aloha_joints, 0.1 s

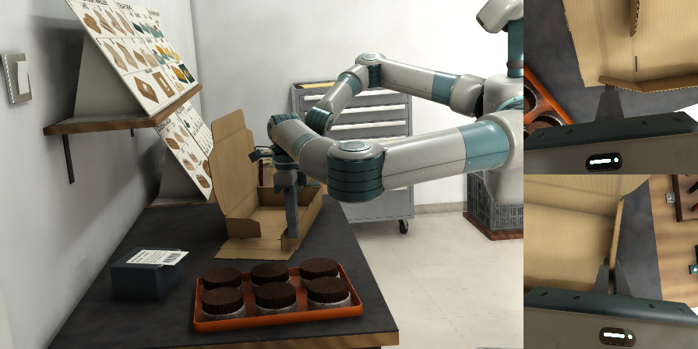R joints 109 33 -119 108 78 -63 80, 667 -167 24, 35 -2 -94, -4 -100 0, 9. L joints 87 40 -81 103 90 -97 61, 603 205 47, -1 -1 -100, -3 -100 1, 0. Torso joints 525. Base. Camera 332 1547 519, 24 -94 -23, -97 -23 -8
[1.518, 0.696, -1.419, 1.796, 1.567, -1.689, 1.067, 0.00, 1.901, 0.571, -2.071, 1.882, 1.369, -1.105, 1.403, 0.07, 0.525, 0.000, 0.000, 0.000]

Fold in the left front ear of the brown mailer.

[1.521, 0.591, -1.427, 1.627, 1.538, -1.683, 1.002, 0.00, 1.898, 0.570, -2.071, 1.877, 1.375, -1.104, 1.394, 0.00, 0.525, 0.000, 0.000, 0.000]
